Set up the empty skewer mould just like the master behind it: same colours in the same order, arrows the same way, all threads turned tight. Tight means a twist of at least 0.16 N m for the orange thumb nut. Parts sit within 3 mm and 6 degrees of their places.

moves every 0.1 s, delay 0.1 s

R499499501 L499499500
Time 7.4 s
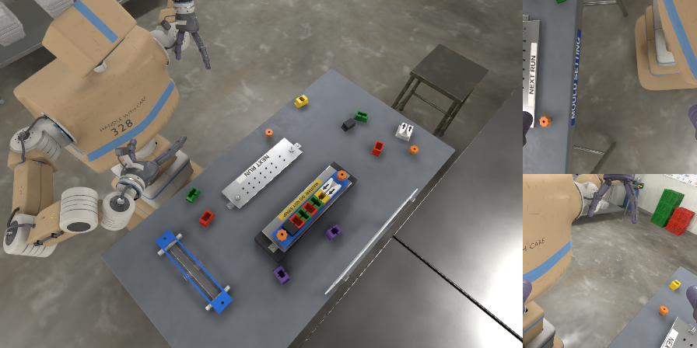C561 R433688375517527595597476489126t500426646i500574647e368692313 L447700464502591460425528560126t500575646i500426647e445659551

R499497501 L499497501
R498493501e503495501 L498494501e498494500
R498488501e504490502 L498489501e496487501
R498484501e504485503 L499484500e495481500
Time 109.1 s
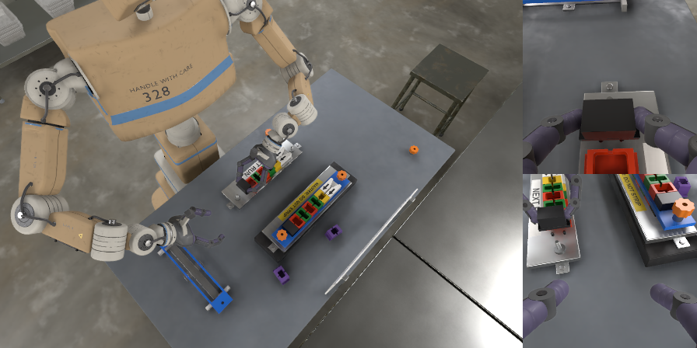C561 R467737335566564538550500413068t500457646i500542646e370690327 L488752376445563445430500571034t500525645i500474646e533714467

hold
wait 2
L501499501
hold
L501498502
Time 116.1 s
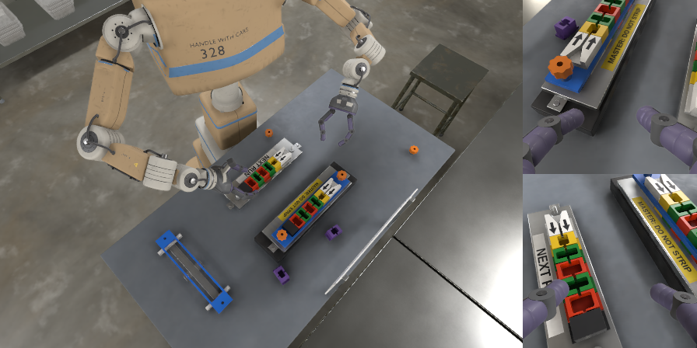C561 R493737371571565529538500407068t500457646i500542646e395690376 L562737410472564429407500536044t500531646i500470647e588704512

R489499489500507500500
R479499479500513499500
R473498472500517498500
R471499469500518498500
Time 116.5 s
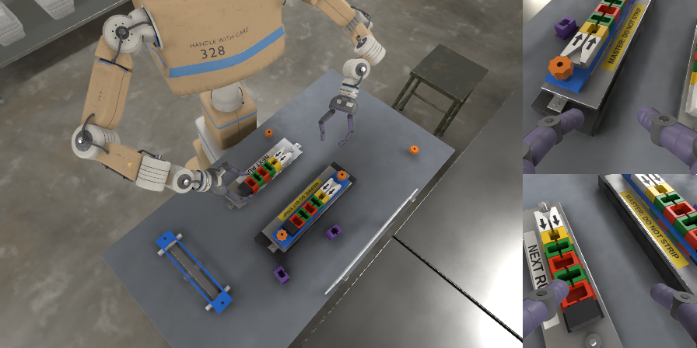C561 R487737365574564520526500403068t500457646i500542646e386690379 L562737410472564429407500536044t500531646i500470647e588704512

R471499468500519499500
R471499468500520499500
R472499468500520499500
R472499468500519498500
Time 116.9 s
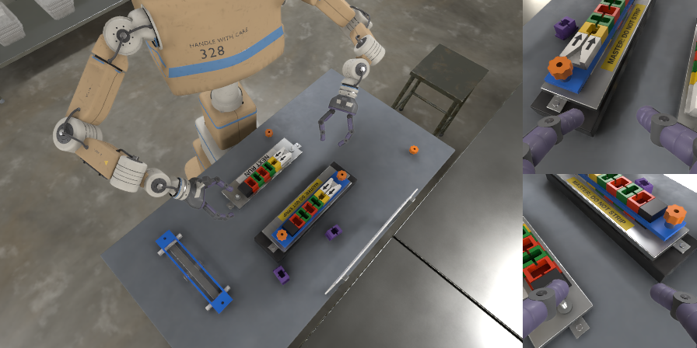C561 R473737348578563496495500400068t500457646i500542646e375689384 L562737410472564429407500536044t500531646i500470647e588704512

R472499468499519498500
R471499468499519499500
R472499469499519499500
R472499469499520499500
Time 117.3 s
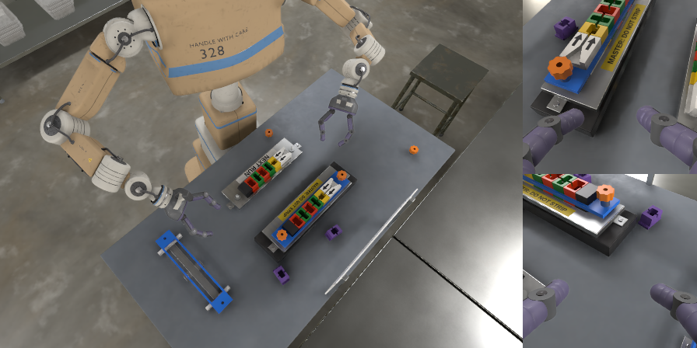C561 R463737336576561477471500404068t500457646i500542646e367688389 L562737410472564429407500536044t500531646i500470647e588704512

R473500469499519499500e491496505
R473501469499519499500
R473505469499519499500
R476510472499519499500
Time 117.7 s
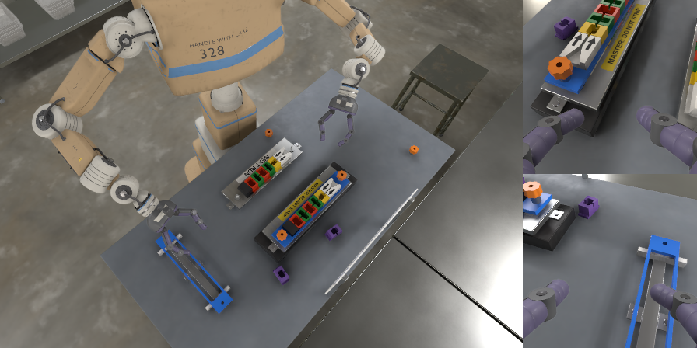C561 R449738320566560454443500418068t500457646i500542646e364687391 L562737410472564429407500536044t500531646i500470647e588704512

R481515478499517499500
R488516487499513499500
R494511494499507500500
hold
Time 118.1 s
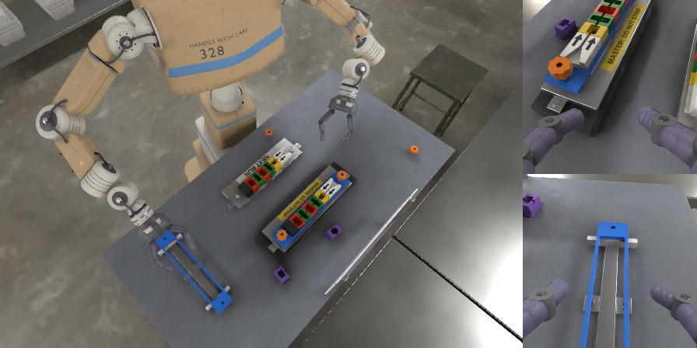C561 R443744313557558443429500429068t500457646i500542646e365691393 L562737410472564429407500536044t500531646i500470647e588704512

hold
R500498502
hold
hold
hold
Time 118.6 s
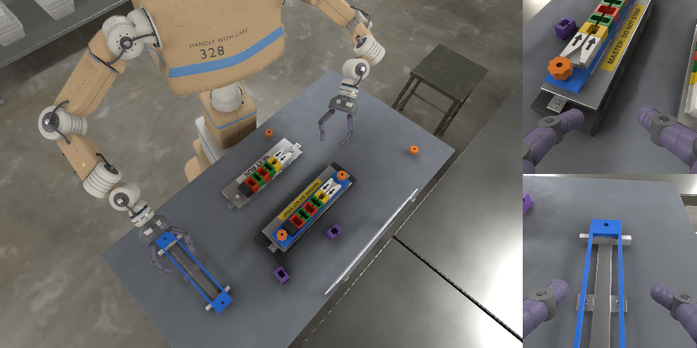C561 R443745313557558442429500430068t500457646i500542646e365691393 L562737410472564429407500536044t500531646i500470647e588704512

R501498502
hold
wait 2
R504512499
R507525496
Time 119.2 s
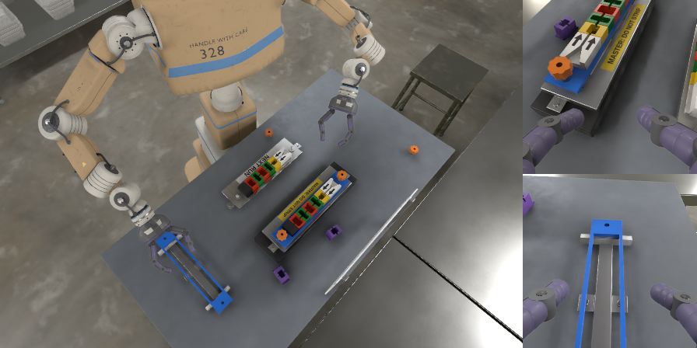C561 R443745313557558442429500430068t500457646i500542646e366692393 L562737410472564429407500536044t500531646i500470647e588704512

R509530496
R508527496500500500500t500501500i500499500
R507522498t500507500i500490499
R505517499t500505500i500495500
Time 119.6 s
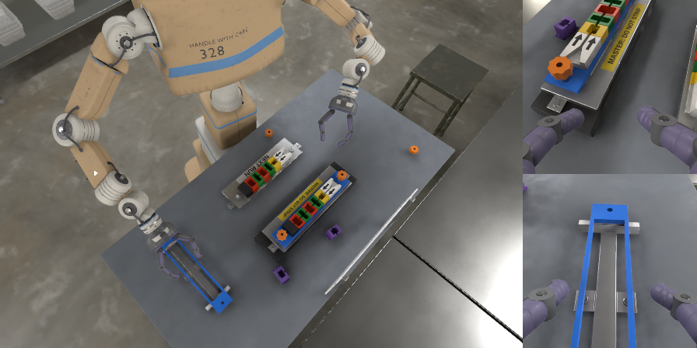C561 R447758310557559443429500430068t500458646i500542646e374699393 L562737410472564429407500536044t500531646i500470647e588704512

R503510500t500505500i500495500
R502505500t500505500i500495500
Ri500495500
Rt500505500
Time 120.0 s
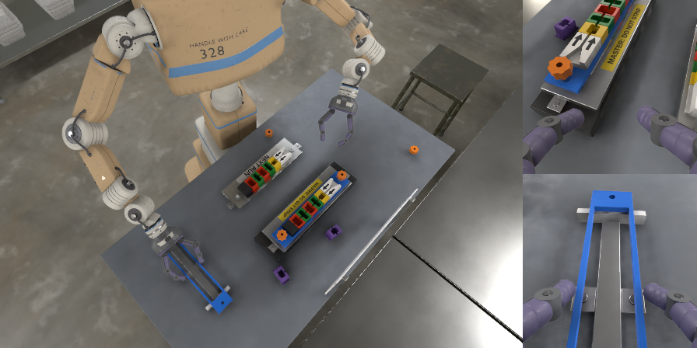C561 R448762310557559442429500430053t500465646i500535646e376701393 L562737410472564429407500536044t500531646i500470647e588704512

Rt500506499i500491499
Rt500519495i500472492
R500496501t500530490i500456482
R500483502500497500500t500533488i500453478
R501468503500493500500t500535487i500452477e489481491
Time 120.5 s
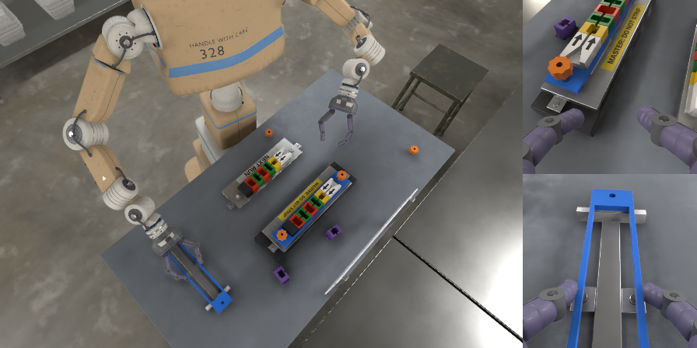C561 R449761310557559443429500429048t500467646i500532646e375700392 L562737410472564429407500536044t500531646i500470647e588704512

R502457506500488500500
R506457512500484500500
R513464521500482500500
R520476531500482500500
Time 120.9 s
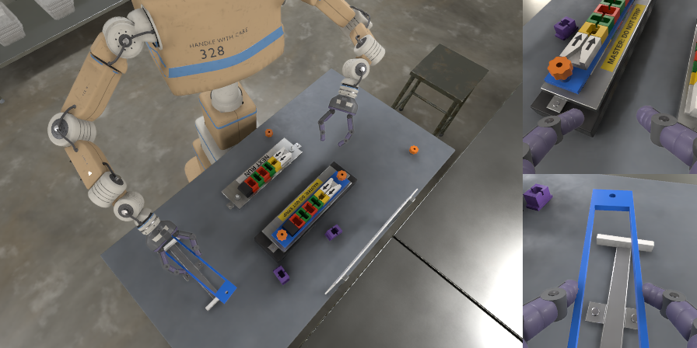C561 R451745313567559454443500418048t500468646i500532646e370690389 L562737410472564429407500536044t500531646i500470647e588704512

R525486537500481499500
R526492540500481499500
R526496540501482500500
R526498539500482500500
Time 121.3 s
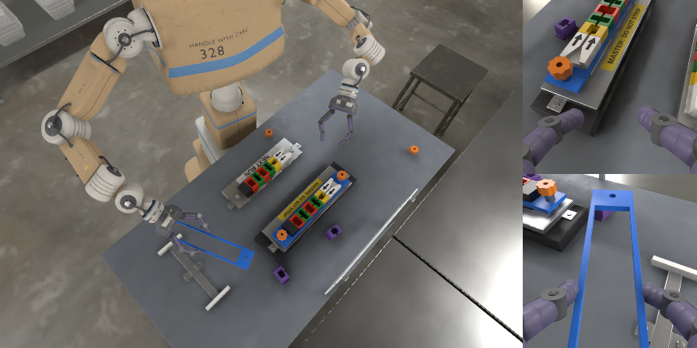C561 R463740331577559476470500405048t500468646i500532646e370690388 L562737410472564429407500536044t500531646i500470647e588704512

R526499539500481500500
R527498540500481500500
R526498540500482500500e516501491
R527498540500482500500
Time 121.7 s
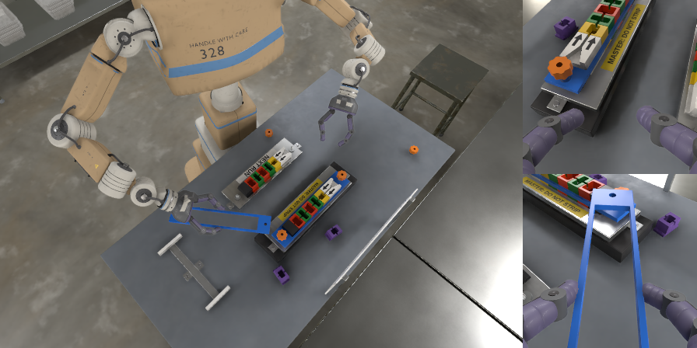C561 R473740346581559494493500400048t500468646i500532646e375691385 L562737410472564429407500536044t500531646i500470647e588704512

R526498539501482500500
R527498540501481500500
R527499540500481500500
R526499540500482500500
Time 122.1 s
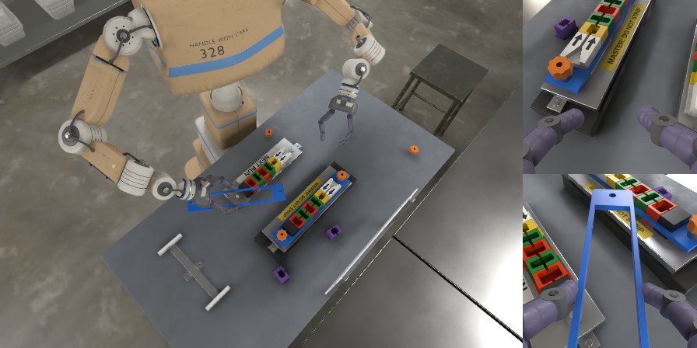C561 R485740363579559516520500402048t500468646i500532646e385693381 L562737410472564429407500536044t500531646i500470647e588704512

R526498540500482500500
R526498539500482500500
R527501540500482500500
R526505538500482500500
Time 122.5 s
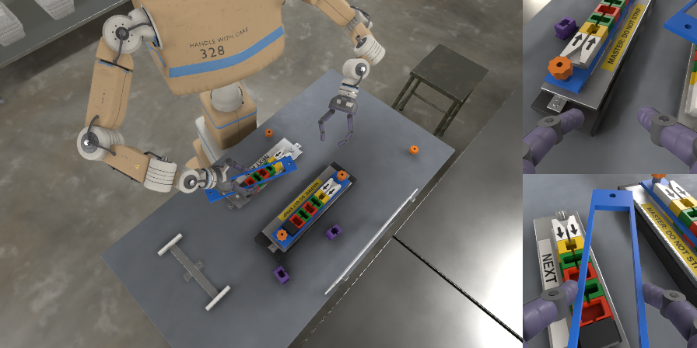C561 R498741382571559538548500412048t500468646i500532646e399694378 L562737410472564429407500536044t500531646i500470647e588704512

R522514532500483500500
R516523524500484500500
R509526514500487500500
R503522506500490500500
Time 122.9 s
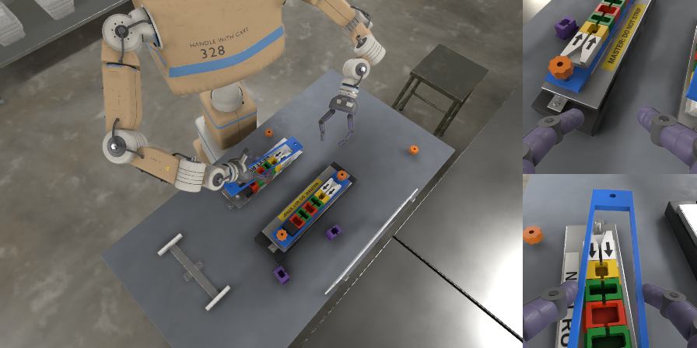C561 R505748392561559553566500424048t500468646i500532646e415695377 L562737410472564429407500536044t500531646i500470647e588704512

R500512502500495500500
hold
hold
R498498500
